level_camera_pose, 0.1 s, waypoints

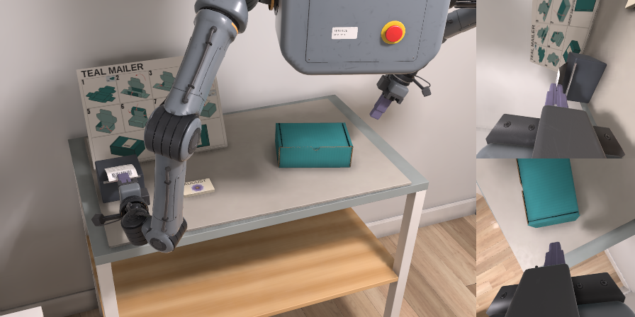R 414 861 1565, -43 90 -1, -1 0 100, 0. L -298 898 1277, -33 0 95, 0 100 0, 0. Base. Camera 1016, 0 55 84, 100 0 0
R604715641457590499499500600000 L426725569467500595500600500000 B500500500

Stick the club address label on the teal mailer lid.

R604715641458591500499500600000 L426721567467500594500600500000
